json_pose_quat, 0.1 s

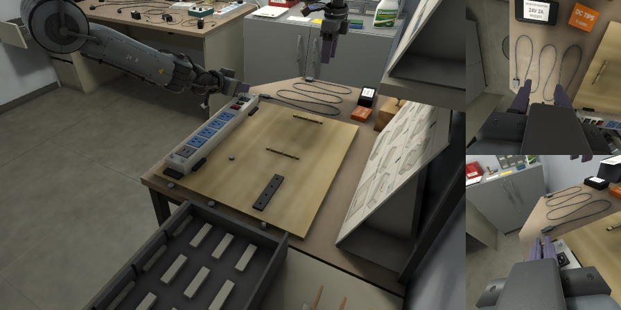R 98 104 72, 23 87 -44, 96 -26 -1, 8. L 302 298 143, 0 0 -100, 0 -100 0, 47. Base. Camera 546 -700 531, -41 66 -63, 86 51 -3
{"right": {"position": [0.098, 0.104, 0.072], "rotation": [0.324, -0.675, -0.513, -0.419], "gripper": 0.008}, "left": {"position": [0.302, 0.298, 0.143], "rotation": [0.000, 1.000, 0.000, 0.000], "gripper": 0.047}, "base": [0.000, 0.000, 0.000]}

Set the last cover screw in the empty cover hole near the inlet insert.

{"right": {"position": [0.099, 0.104, 0.071], "gripper": 0.000}}
